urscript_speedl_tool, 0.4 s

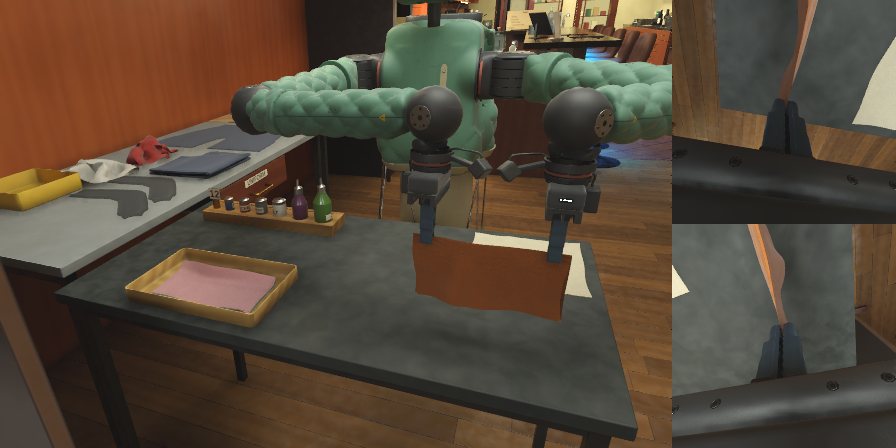R 143 345 708, -3 100 -4, -41 -5 -91, 2. L 329 346 627, -2 100 -4, 41 4 91, 2. Base. Camera 525, -2 41 91, 100 5 0

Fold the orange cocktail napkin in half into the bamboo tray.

speedl(in_tool([-0.152, 0.034, 0.003, -0.10, 0.02, -0.01]), a=5) # right
rq_move(255) # right
speedl(in_tool([0.153, -0.030, 0.000, 0.10, -0.02, 0.01]), a=5) # left
rq_move(255) # left
set_base([0.000, 0.000, 0.000])
